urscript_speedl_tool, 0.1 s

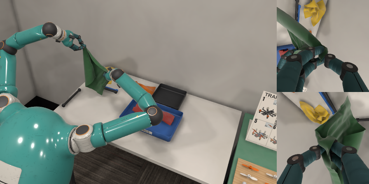R -132 939 1303, -29 53 80, -79 34 -51, 0, tips 0 -2 146, 12 1 146, -12 4 147. L -284 776 1345, 55 65 52, 4 -65 76, 0, tips 0 0 145, 12 -5 147, -12 -2 147. Base. Camera 1163, 3 64 77, 100 -5 0

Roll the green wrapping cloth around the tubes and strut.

speedl(in_tool([-0.021, -0.056, -0.050, 0.08, 0.25, -0.28]), a=5) # right
rq_move(254) # right
set_thumb([0.000, 0.000, 0.000]) # right
set_index([0.000, 0.000, 0.000]) # right
set_middle([0.000, 0.000, 0.000]) # right
speedl(in_tool([0.023, 0.020, 0.021, 0.00, 0.00, 0.00]), a=5) # left
rq_move(255) # left
set_thumb([0.000, 0.000, 0.000]) # left
set_index([0.000, 0.000, 0.000]) # left
set_middle([0.000, 0.000, 0.000]) # left
set_base([0.000, 0.000, 0.00])
